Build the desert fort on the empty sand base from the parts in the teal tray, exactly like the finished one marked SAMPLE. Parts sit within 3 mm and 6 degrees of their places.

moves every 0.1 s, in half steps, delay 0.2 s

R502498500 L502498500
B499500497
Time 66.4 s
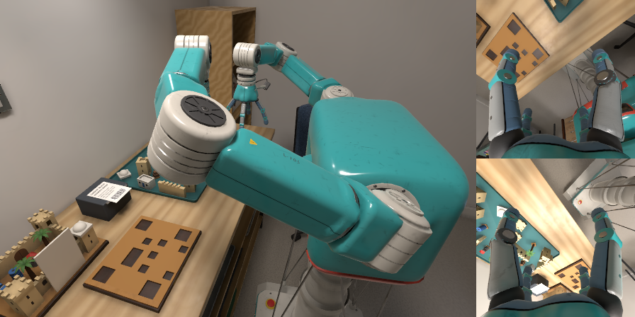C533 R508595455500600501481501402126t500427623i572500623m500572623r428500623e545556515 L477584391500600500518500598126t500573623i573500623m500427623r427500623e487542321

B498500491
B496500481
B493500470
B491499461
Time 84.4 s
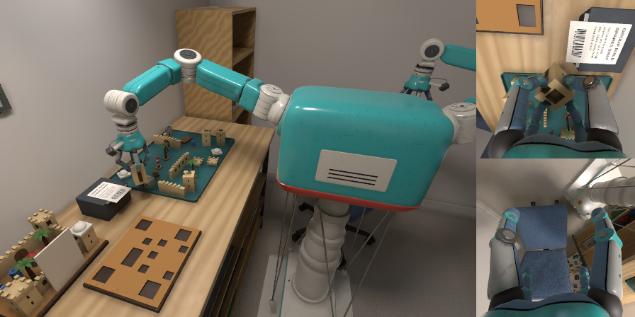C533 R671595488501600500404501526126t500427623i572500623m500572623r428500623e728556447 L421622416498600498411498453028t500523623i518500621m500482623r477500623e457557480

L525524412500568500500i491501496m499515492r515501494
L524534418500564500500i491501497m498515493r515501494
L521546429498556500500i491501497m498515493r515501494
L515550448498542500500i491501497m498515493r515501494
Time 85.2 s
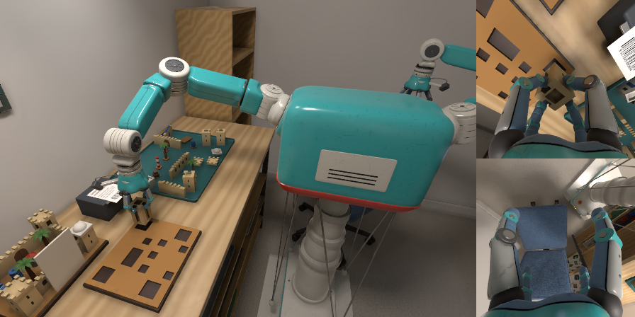C533 R671595488501600500404501526126t500427623i572500623m500572623r428500623e728556447 L429636387499600499404499527028t500523623i518500622m500482623r477500623e451559454

Li492502496m498516492r515502494
L498498500i492502496m498516492r515502494
L498500498i492502496m498515492r515502493
L498504498498502502500i492502497m497515493r515502494
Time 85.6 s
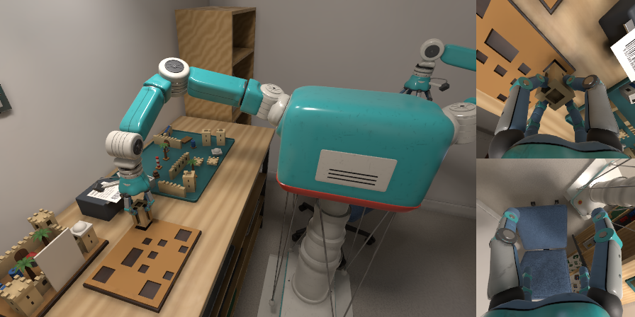C533 R671595488501600500404501527126t500427623i572500623m500572623r428500623e728556447 L430637387498600499404498527028t500523623i518500622m500482623r477500623e451560453

L500508498i492502497m497515493r515502494
L500512500i492502497m497515493r515502494
L500516500i492502497m497515493r515502494
L500518500t500487494i492502497m497515492r515502494
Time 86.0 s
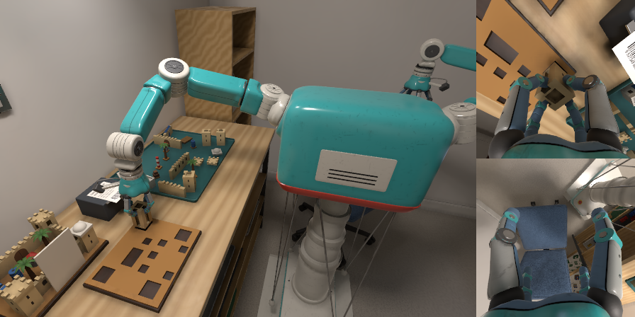C533 R671595488501600500404501526126t500427623i572500623m500572623r428500623e728556447 L429639387497600498404498528028t500523623i519500622m500482623r477500622e451560453

L500514500i492502497m497515492r515502494
Li492502497m497515493r515502494
Li492502497m497515493r515502494
Li492502497m497515493r515502494
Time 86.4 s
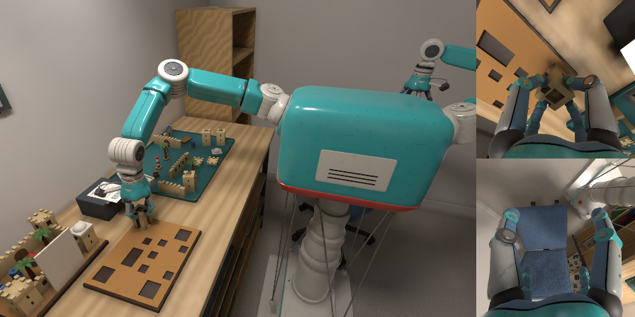C533 R671595488501600500404501526126t500427623i572500623m500572623r428500623e728556447 L429642387497600498404498528028t500523623i518500622m500482623r477500622e450561452

Li492502497m497515492r515502493
Lt500493498i496501499m498508497r508501498
Lt500499500i499500500m500501500r501500500
Lt500502500i501500500m500499500r498500500
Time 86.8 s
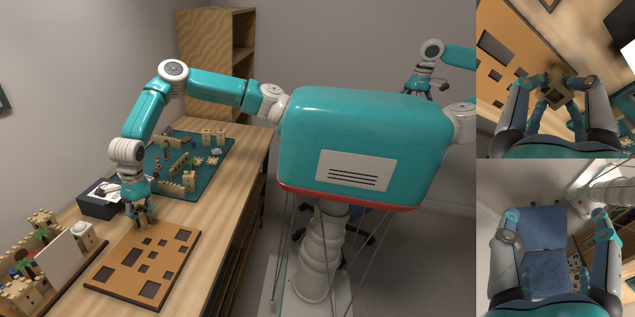C533 R671595488501600500404501527126t500427623i572500623m500572623r428500623e728556447 L429642387497600498404498528028t500523623i519500622m500482623r477500622e450561452

Lt500503500i503500500m500497500r497500500
Lt500503500i504500500m500496500r497500500
Lt500508500i511500501m500487500r492500500
Lt500508500i517500501m500482500r491500500
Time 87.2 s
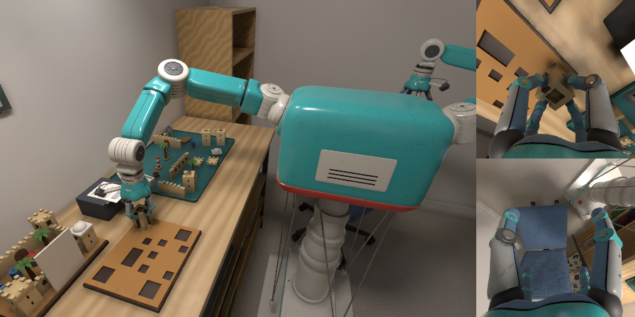C533 R671595488501600500404501526126t500427623i572500623m500572623r428500623e728556447 L429642387497600498404498528032t500526623i520500622m500480623r474500623e450561452

Li516500501m500483500r493500500
Lt500503500i508500500m500492500
Li502500500m500499500
L500488500t500508500i506500500m500495500r492500500
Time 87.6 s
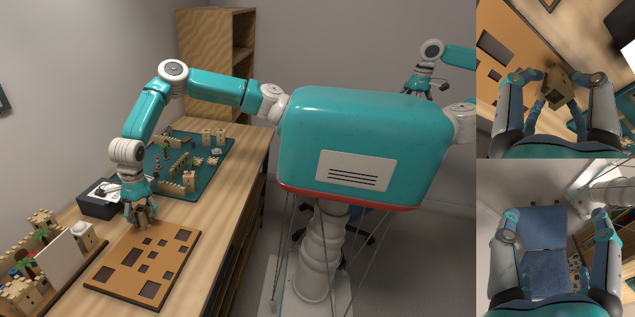C533 R671595488501600500404501526126t500427623i572500623m500572623r428500623e728556447 L429642387497600498404498528057t500534623i535500623m500464623r466500623e450561452

L499470504t500516499i514500500m500486500r484500500
L497448527500502500500t500523499i522500500m500478500r477500500
L495432557500504500500t500527500i527500500m500473500r473500500
L493430588500506500500t500523501i526500500m500475500r475500500
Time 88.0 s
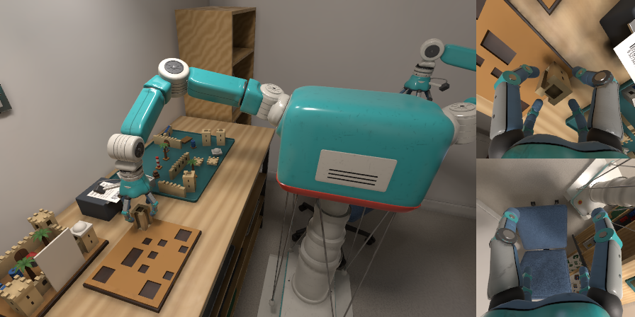C533 R671595488501600500404501526126t500427623i572500623m500572623r428500623e728556447 L429638388497600498404498528075t500545623i544500623m500456623r456500623e451560453

L490440608502508498500t500514500
L489454618502508498500t500506499m500492499
L490466622500508498500t500502500e540502604
L490474626500508498500t500502500
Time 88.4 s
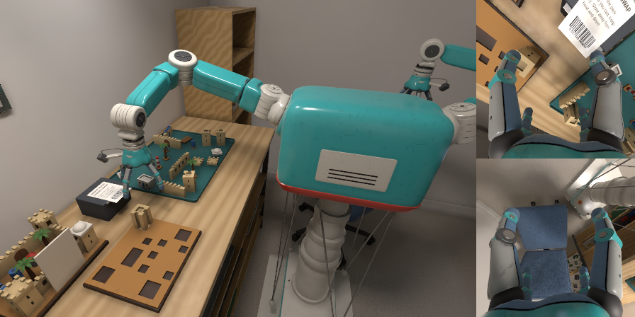C533 R671595488501600500404501527126t500427623i572500623m500572623r428500623e728556447 L427625408497600498406498533126t500571624i572500623m500428623r429500623e454557472

L490480626500508498500t500501500
L488486627502508498500
L488490627502508498500
L488494629502508498500
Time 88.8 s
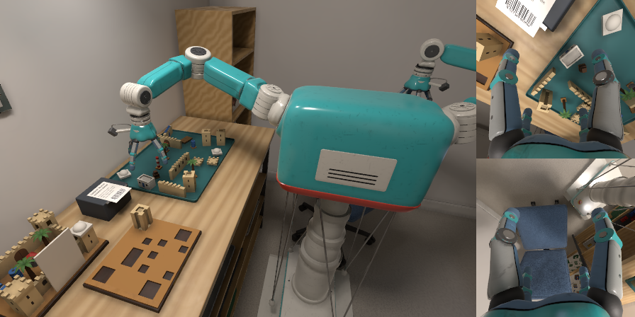C533 R671595488501600500404501527126t500427623i572500623m500572623r428500623e728556447 L424620435498600497408499539126t500573624i573500623m500428623r428500623e464557494

L488500629500508500500
L488504629500508500500e553516552
L488508627500508500500e548514542
L488516627502508498500e543516535
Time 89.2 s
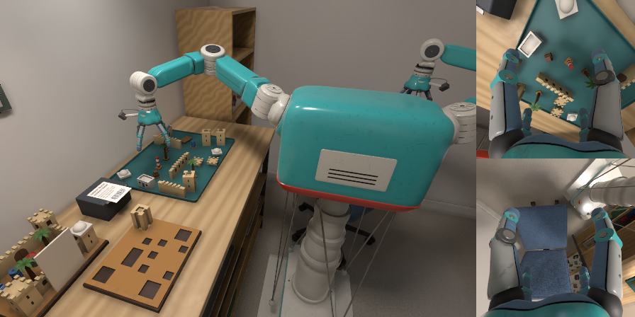C533 R671595488501600500404501527126t500427623i572500623m500572623r428500623e728556447 L422620463498600498410499544126t500573623i573500623m500428623r428500623e477558508

L490524624502508498500
L491534614500508500500
L491546600500506500500
L493548573502504500500
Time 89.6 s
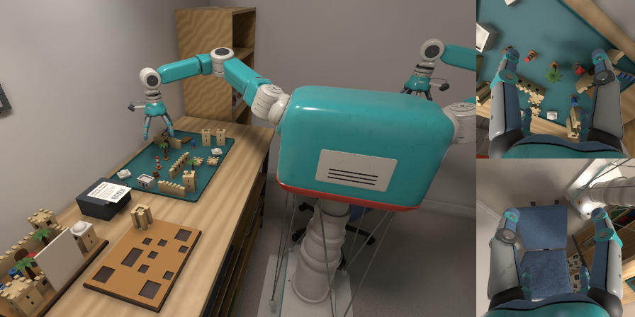C533 R671595488501600500404501526126t500427623i572500623m500572623r428500623e728556447 L419625490499600498413500549126t500573623i573500623m500428623r428500623e486562516

L495542539
L498528514502502500500
hold
L500500500
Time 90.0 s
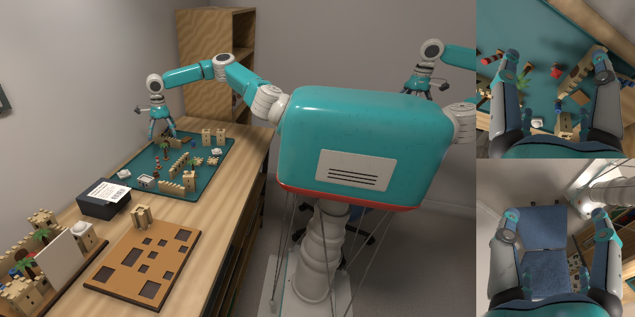C533 R671595488501600500404501526126t500427623i572500623m500572623r428500623e728556447 L417635503499600498414500551126t500573623i573500623m500428623r428500623e488567519

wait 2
L500498498
Lr499500500
Li503500498r496500498
Li510500495r489500494
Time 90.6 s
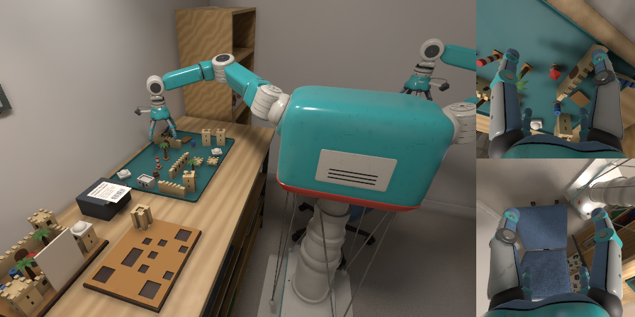C533 R671595488501600500404501527126t500427623i572500623m500572623r428500623e728556447 L417635504499600499415500552126t500573623i573500623m500428623r427500623e487568519

Li515500492r483500490
Li519500488r485500491
Li514500490r489500493
Lr491500493
hold
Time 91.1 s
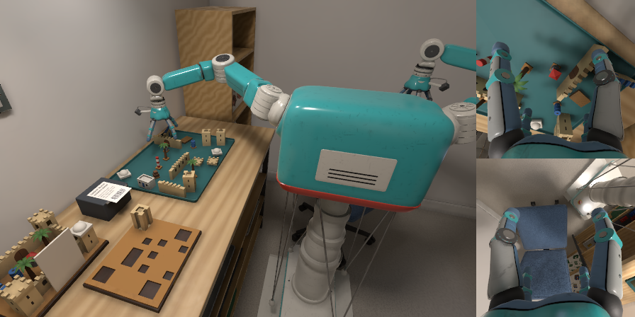C533 R671595488501600500404501526126t500427623i572500623m500572623r428500623e728556447 L417635504499600499415500552126t500573623i587500616m500428623r413500616e487568519

Li502500498
Lt500496500i502500498m500505500
Lt500488500m500512500r499500499
Lm500512500
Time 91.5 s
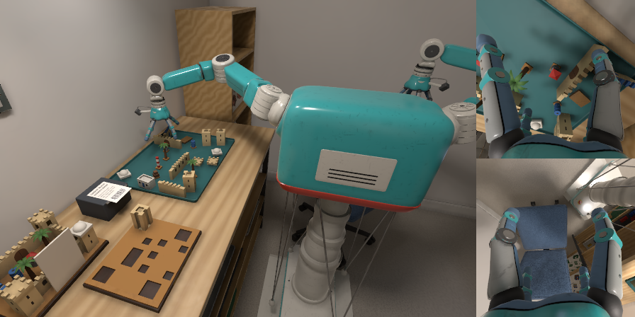C533 R671595488501600500404501526126t500427623i572500623m500572623r428500623e728556447 L417635504499600499415500552126t500573623i595500610m500428623r405500609e487568519

Lt500490500m500511500
Lt500493500m500511500
Lt500494500m500511500
Lt500495500m500511500
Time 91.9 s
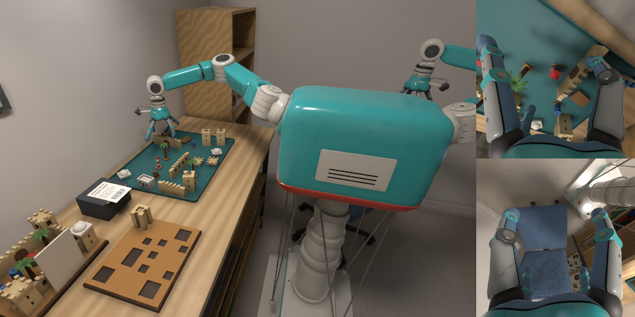C533 R671595488501600500404501526126t500427623i572500623m500572623r428500623e728556447 L417635504499600499415500552107t500561624i594500610m500440623r404500609e487568519

Lt500494500m500511500
Lt500493500m500512500
Lt500492500m500512500
Lt500492500m500512500
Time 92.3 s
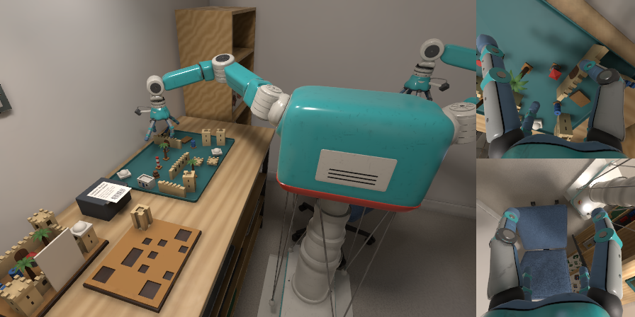C533 R671595488501600500404501526126t500427623i572500623m500572623r428500623e728556447 L417635504499600499415500552087t500553624i594500610m500453623r404500608e487568519

Lt500492500m500512500
Lt500493500m500511500
Lt500488500m500506500
Lt500488499m500504499
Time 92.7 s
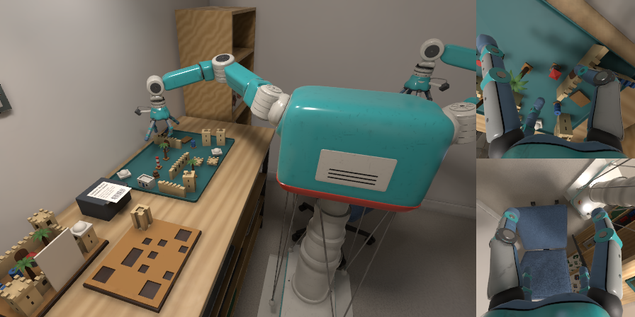C533 R671595488501600500404501527126t500427623i572500623m500572623r428500623e728556447 L417635504499600499415500552064t500544624i595500610m500466623r404500608e487568519

Lt500490499
Lt500497499i501500499m500508498r501500501
Lt500497500i502500498m500501500r499500500
Lt500497499i501500499m500503499r500500501
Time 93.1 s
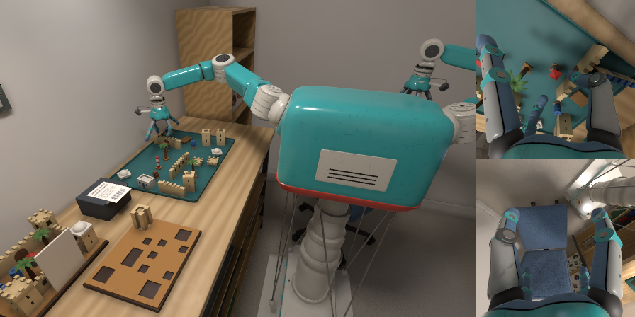C533 R671595488501600500404501527126t500427623i572500623m500572623r428500623e728556447 L417635504499600499415500552045t500531623i595500610m500473623r404500608e487568519

Lt500492498i499500500m500508497r504500503
Lt500499500i502500498m500500501r501500500
Lt500497499i502500499m500505499r501500501
Lt500501501i502500498m500494502r497500498
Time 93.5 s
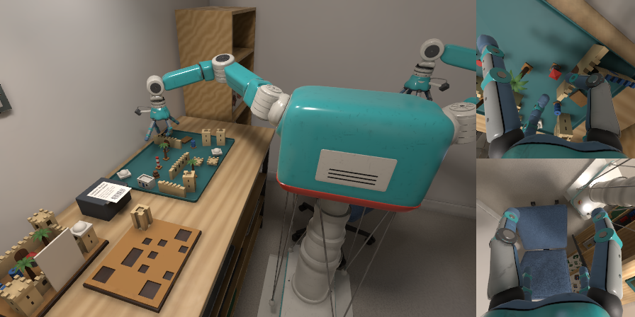C533 R671595488501600500404501527126t500427623i572500623m500572623r428500623e728556447 L417635504499600499415500552036t500527622i594500611m500477622r405500610e487568519

Li503500497
Lt500501501
L500500498
L502514498
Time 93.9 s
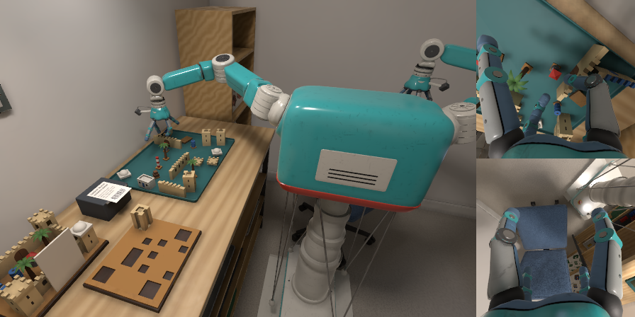C533 R671595488501600500404501527126t500427623i572500623m500572623r428500623e728556447 L417635504499600499415500552035t500525622i594500610m500477622r404500609e487568519

L503534496502502502500
L502560498
L500576498
L500564498
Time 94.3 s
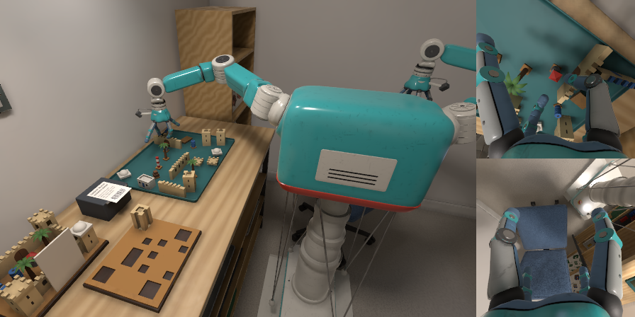C533 R671595488501600500404501526126t500427623i572500623m500572623r428500623e728556447 L418639503499600499415500552038t500526623i596500609m500474623r404500608e487569519

L500542498t500496500m500504500
L500522500
L500512500t500496500m500504500
Lt500496500m500505500
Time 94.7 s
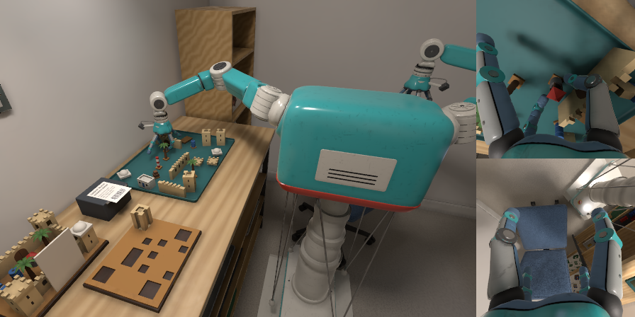C533 R671595488501600500404501526126t500427623i572500623m500572623r428500623e728556447 L418653503499600499415499553037t500525623i596500609m500475623r404500608e486576519

Lt500496500
Lt500496500m500505500
Lt500496500m500505500
Lt500496500m500505500
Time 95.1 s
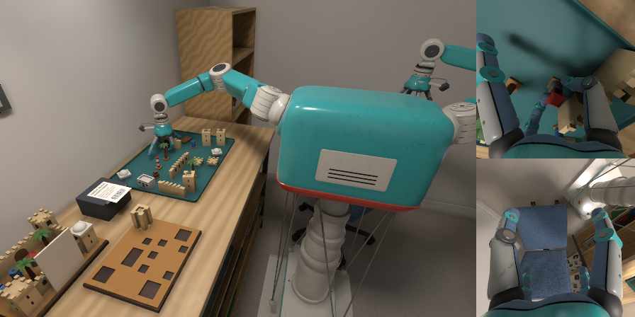C533 R671595488501600500404501527126t500427623i572500623m500572623r428500623e728556447 L418654503499600499415499553027t500520623i596500609m500480623r404500608e485577519

Lt500496500m500505500
Lt500496500m500505500
Lt500498499m500504498
Lt500495497i497500502m500509495r502500502
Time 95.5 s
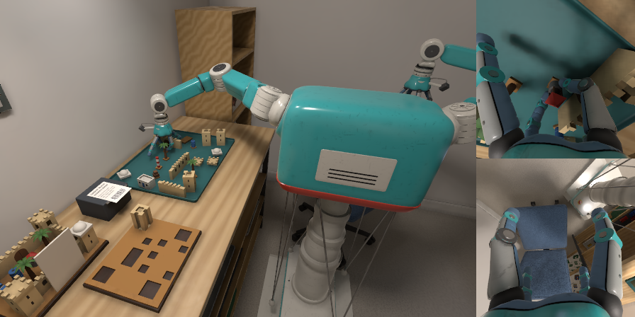C533 R671595488501600500404501527126t500427623i572500623m500572623r428500623e728556447 L418654503499600499415499553018t500516623i596500609m500484623r404500608e485577519

L500500498t500492495i495500504m500513492r505500504
L500496498t500491495i495500504r507500505
L500476498t500491495i495500504m500512494r506500505
L500452498t500491496i495500504r505500504
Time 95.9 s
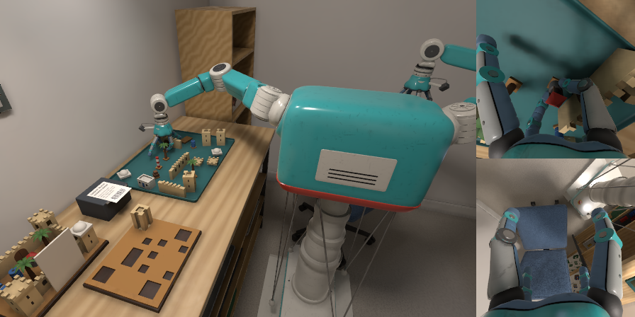C533 R671595488501600500404501527126t500427623i572500623m500572623r428500623e728556447 L418655503499600499415499553016t500515623i593500610m500486623r405500610e485577519

L501424494500498500500i494500504r506500504
L502404484500494500500i494500504
L506402453500486500500i494500504r505500503
L512412422500476498500i494500503r506500503
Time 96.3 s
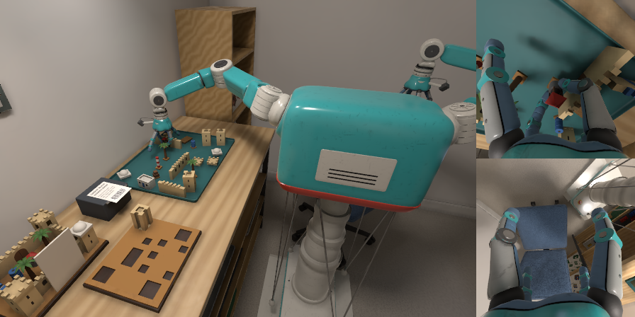C533 R671595488501600500404501527126t500427623i572500623m500572623r428500623e728556447 L418645503498600499415499552015t500515623i588500615m500486622r412500616e487572519

L515430399500470498500i494500503r506500503
L516446389500466498500i494500503r505500503
L517458385500464500500r505500502
L519468383498464500500i496500502r504500502
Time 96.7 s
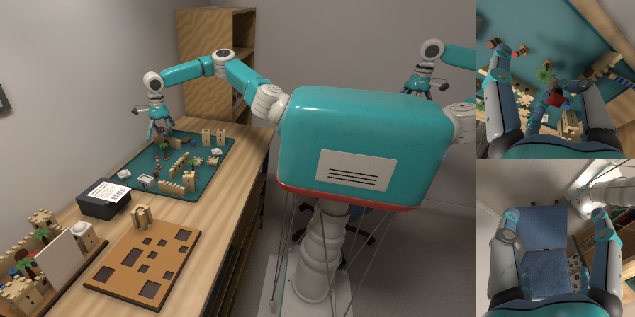C533 R671595488501600500404501527126t500427623i572500623m500572623r428500623e728556447 L420627488499600499408499538015t500515623i580500619m500486623r419500619e487562517

L521474380498464498500
L519480381500464498500
L519486379500462500500e446502455
L521490378500462500500
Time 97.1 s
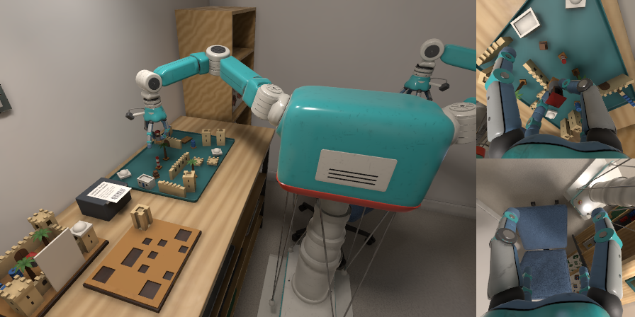C533 R671595488501600500404501526126t500427623i572500623m500572623r428500623e728556447 L425620464499600499401499512015t500515623i576500621m500486623r424500622e480559512

L519492379498462500500
L519496379498462498500
L519500379498462500500
L519504381498464500500
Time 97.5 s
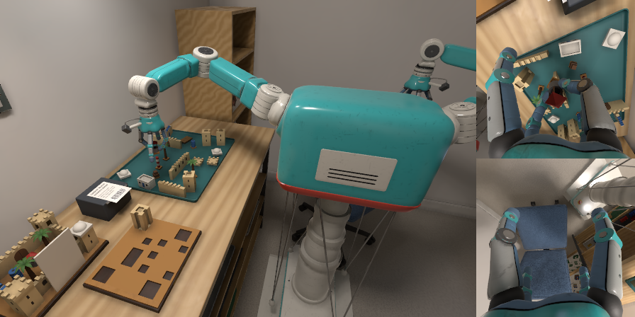C533 R671595488501600500404501527126t500427623i572500623m500572623r428500623e728556447 L430618438499600499401499484015t500515623i576500622m500486623r425500622e468558500

L521508380500464500500
L521512380500462500500
L519518381498462500500
L519524381498464500500
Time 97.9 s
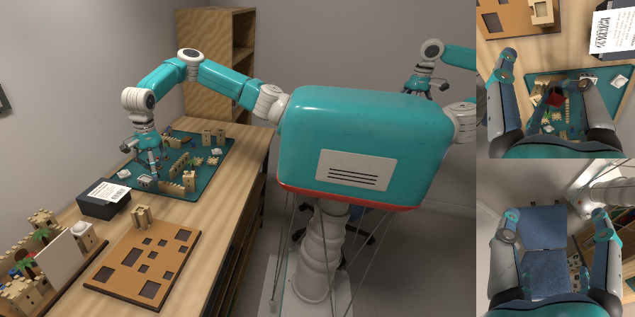C533 R671595488501600500404501526126t500427623i572500623m500572623r428500623e728556447 L435619412500600498409499457015t500515623i576500622m500486623r425500622e457557481

L519530383498464500500
L519536385498464500500
L518548391498466500500
L517560397498468500500
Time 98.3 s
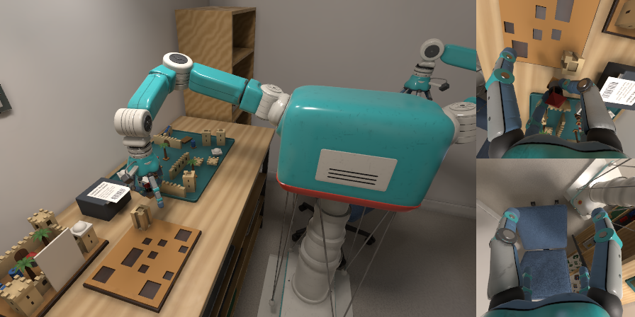C533 R671595488501600500404501526126t500427623i572500623m500572623r428500623e728556447 L439624387501600498425499434015t500515623i576500622m500486623r425500622e451557458

L515570413500474502500
L512576434500480502500
L505566463498488500500
L502548486498494500500
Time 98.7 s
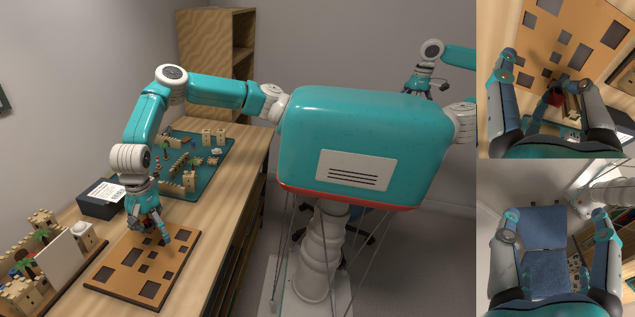C533 R671595488501600500404501526126t500427623i572500623m500572623r428500623e728556447 L444637365501600498442499419015t500515623i576500622m500486623r425500622e452562435

L500522498
hold
hold
L500498500
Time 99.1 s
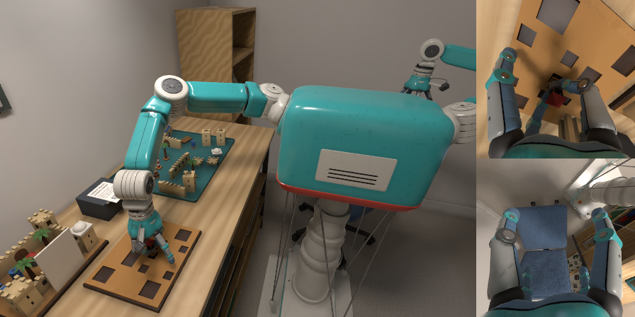C533 R671595488501600500404501527126t500427623i572500623m500572623r428500623e728556447 L445648360501600498447498415015t500515623i576500622m500486623r425500622e453566427

hold
hold
hold
hold
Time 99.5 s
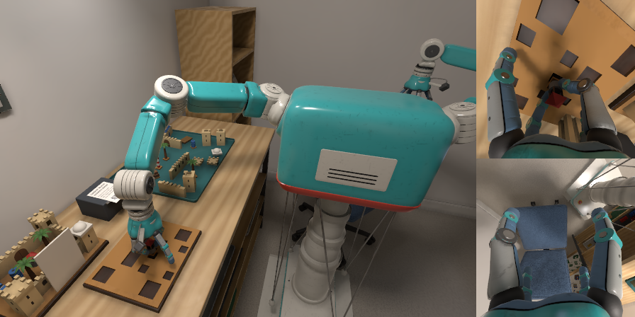C533 R671595488501600500404501527126t500427623i572500623m500572623r428500623e728556447 L444648360501600497447498415015t500515623i576500622m500486623r425500622e453566428

hold
L500502502498502500500
L498508502496504501500
L498512502
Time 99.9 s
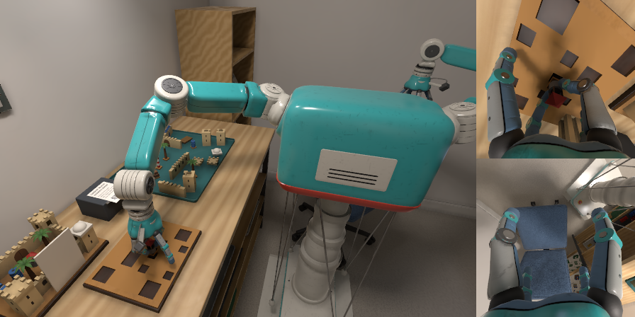C533 R671595488501600500404501527126t500427623i572500623m500572623r428500623e728556447 L444648360501600497447498415015t500515623i576500622m500486623r425500622e453566428

L500514500
L502516498
L500516500
L500510502
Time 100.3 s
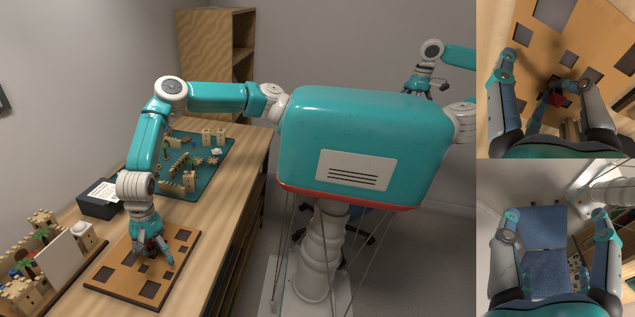C533 R671595488501600500404501527126t500427623i572500623m500572623r428500623e728556447 L444650360501600496445497416015t500515623i576500622m500486623r425500622e453567428

Lt500490495m500509496
L498506502
Lm500507498
L498504502
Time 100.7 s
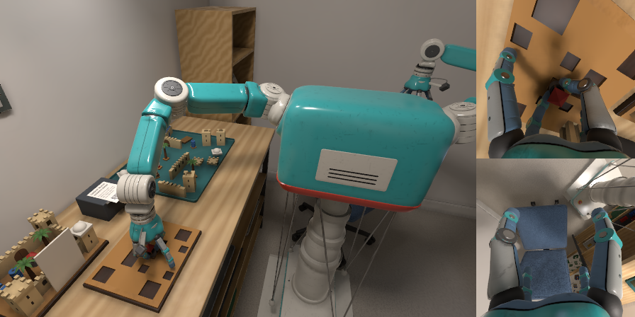C533 R671595488501600500404501527126t500427623i572500623m500572623r428500623e728556447 L444652360501600495445496416015t500516623i576500622m500488621r425500622e453568428

L500494502
L500484502
L500486500t500488494
Lt500490495m500511495
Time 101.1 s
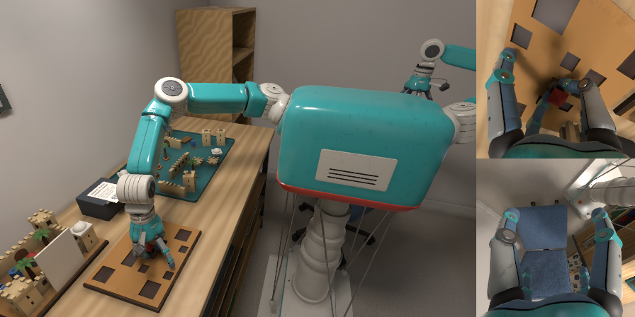C533 R671595488501600500404501527126t500427623i572500623m500572623r428500623e728556447 L444651360501600495445497416016t500516623i576500622m500487622r425500622e453568428

L500496500m500513494
hold
hold
L500500498502500498500
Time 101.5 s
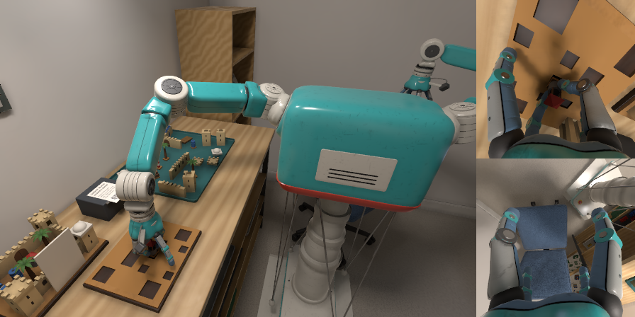C533 R671595488501600500404501527126t500427623i572500623m500572623r428500623e728556447 L444650360501600496445497416015t500513622i576500622m500485624r425500622e453567428

L498500496503498496500
L498500496505498493500
L498502498507498495500t500493496m500514493
L498510498
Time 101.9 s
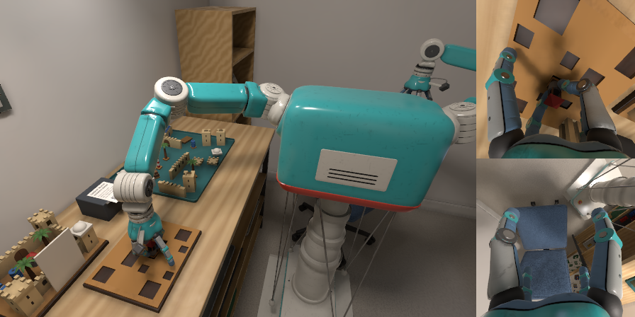C533 R671595488501600500404501527126t500427623i572500623m500572623r428500623e728556447 L444650360503600497446499416015t500513622i576500622m500485624r425500622e453567427

L498518500
L498514500
hold
hold
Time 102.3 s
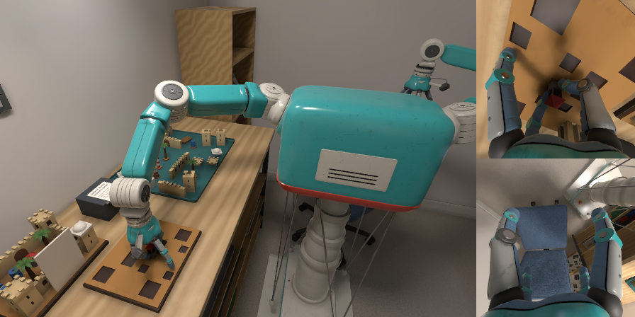C533 R671595488501600500404501527126t500427623i572500623m500572623r428500623e728556447 L444652359505600500447502415015t500514622i576500622m500485623r425500622e454569425

hold
Lt500496498m500507497
Lt500501500m500501500
Lt500502500m500499500
Lt500503500m500497500
Lt500504500m500496500
Lt500508501i506500497m500491500r494500497
Lt500510501i513500493m500488500r488500494
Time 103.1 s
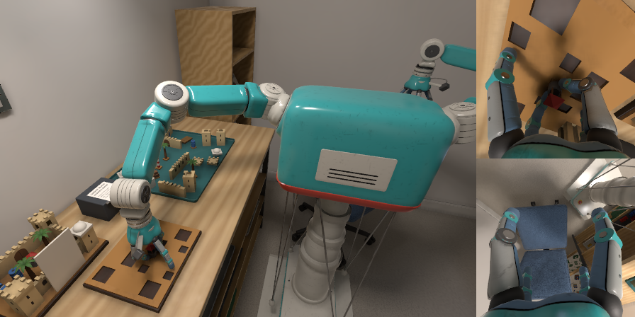C533 R671595488501600500404501527126t500427623i572500623m500572623r428500623e728556447 L444653360504600500447502416020t500516622i576500622m500483623r425500622e454570425

L500498500500500498500t500510501i514500492m500488500r486500492
Lt500510501i511500493m500495500r489500493
L500500500t500507501i509500493m500499500r494500495
L500488500t500506501i507500494m500502500r496500496
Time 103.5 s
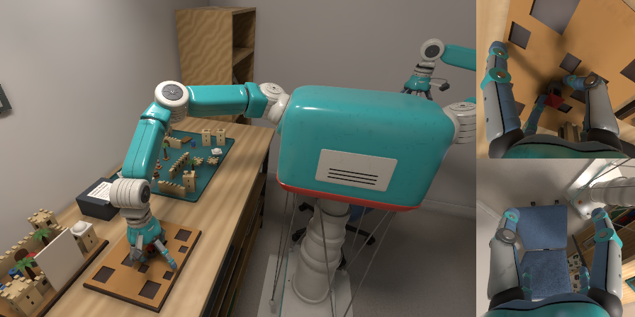C533 R671595488501600500404501527126t500427623i572500623m500572623r428500623e728556447 L444653360505600500447503416040t500525622i587500615m500472623r412500616e454570425

L500470500t500504501
L501444508t500510500i503500498m500491500r495500496
L501420526500498500500t500516500m500482500
L503412554500496500500t500522500m500474500
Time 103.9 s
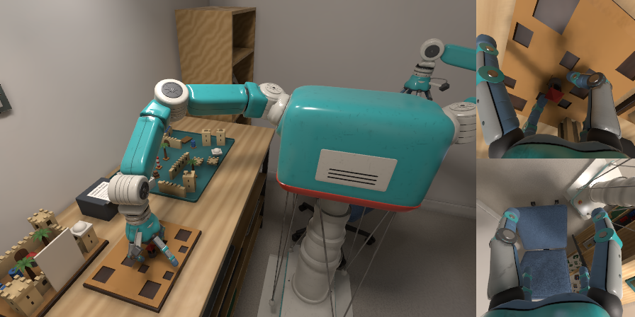C533 R671595488501600500404501527126t500427623i572500623m500572623r428500623e728556447 L444649360505600500447503415045t500532623i595500609m500473623r411500615e454568425

L503420586500492500500t500518500m500477500
L504434608500490502500r497500497
L505448620500490502500r497500497
L506460624500488500500r497500497
